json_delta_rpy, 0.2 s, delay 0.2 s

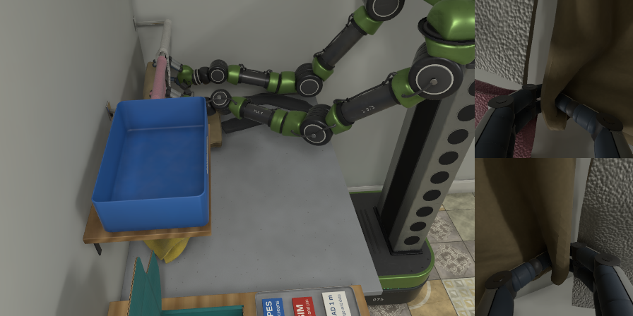R 864 -285 228, 90 0 43, -43 7 90, 3, tips 0 -8 141, 12 12 146, -12 13 146. L 851 -81 228, 90 1 43, 43 -6 -90, 2, tips 0 8 141, 12 -11 146, -12 -12 146. Base. Camera 591 1063 1001, -1 -73 -68, -100 4 -3

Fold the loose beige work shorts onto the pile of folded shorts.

{"right": {"position": {"x": 8.4, "y": 1.2, "z": 12.9}, "grip": 0.00}, "left": {"position": {"x": 8.1, "y": 0.3, "z": 12.9}, "grip": 0.00}}
